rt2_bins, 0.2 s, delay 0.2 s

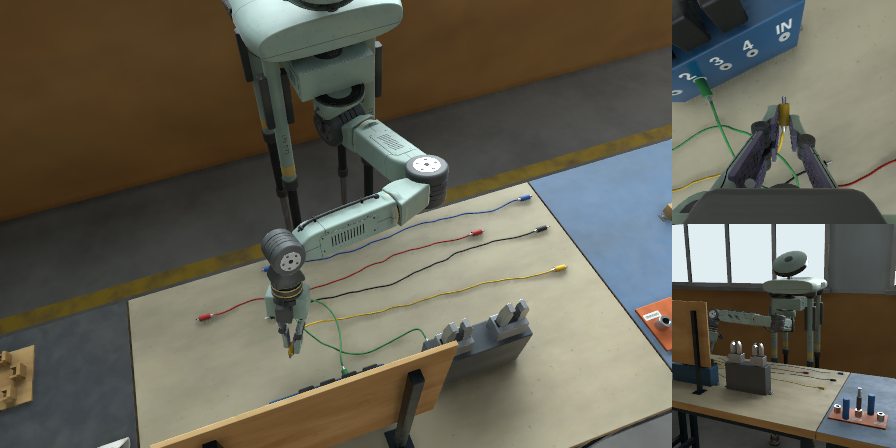R 722 -320 91, 29 -14 -95, -49 -87 -2, 13. Base. Camera 1176 -351 1099, -57 19 -80, 37 93 -4

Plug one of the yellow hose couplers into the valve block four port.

0 134 127 126 130 137 156 255 128 128 128
